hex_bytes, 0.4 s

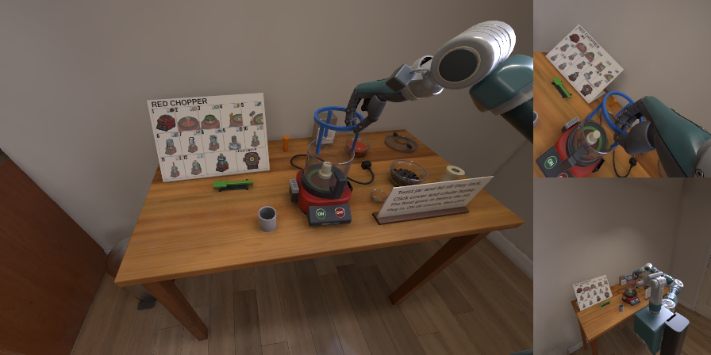R 211 241 450, -9 98 17, -43 -19 88, 1, tips 16 39 124, 24 54 125, 7 55 125, -10 43 56, -22 42 51. Base. Camera 554, 0 67 74, 100 0 0

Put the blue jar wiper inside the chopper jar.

8007B49857F77F481BFFF800800800800800800800800800800800800800800800800800800
